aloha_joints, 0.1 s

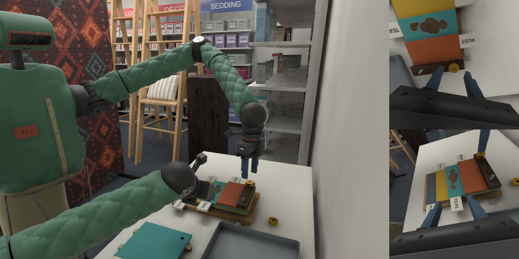R joints 71 18 -77 97 -80 56 -38, 691 251 96, -22 73 -64, 96 28 0, 60. L joints -48 127 31 104 -71 63 -152, 754 446 115, 0 0 -100, 9 100 0, 49. Torso joints 639. Camera 1125 -296 530, -61 73 -30, 77 64 -1
[-0.841, 2.218, 0.548, 1.810, -1.231, 1.107, -2.645, 0.45, 1.232, 0.315, -1.340, 1.695, -1.391, 0.986, -0.657, 0.54, 0.639]

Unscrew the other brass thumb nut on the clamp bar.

[-0.866, 2.224, 0.544, 1.804, -1.241, 1.082, -2.642, 0.45, 1.232, 0.315, -1.340, 1.695, -1.391, 0.986, -0.657, 0.54, 0.639]
